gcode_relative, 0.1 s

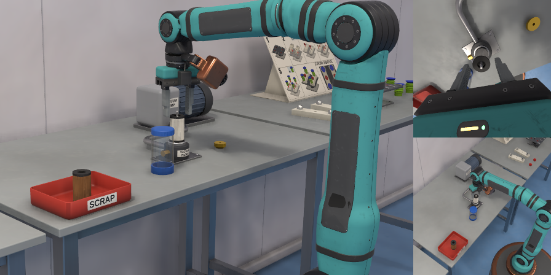R 591 63 132, 0 0 -100, -11 -99 0, 56. Camera -866 1120 530, 76 -60 -25, -62 -79 2

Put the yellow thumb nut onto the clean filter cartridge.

G91 G1 X1.8 Y-14.7 Z5.5 A0.0 B0.0 C-1.4 S56.2
